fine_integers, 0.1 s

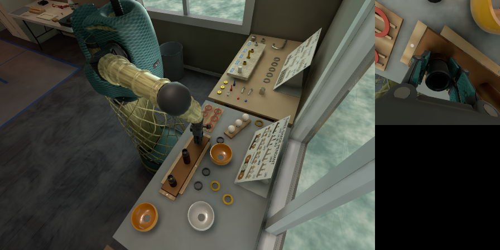R 507 -136 61, 1 -1 -100, 20 -98 1, 43. Base. Camera 828 -752 1144, -33 51 -80, 90 43 -10
50678,-13602,6137,31195,3119,160,4295,0,0,0

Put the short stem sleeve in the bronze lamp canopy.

50778,-13578,6115,31206,3114,162,6213,1,0,5
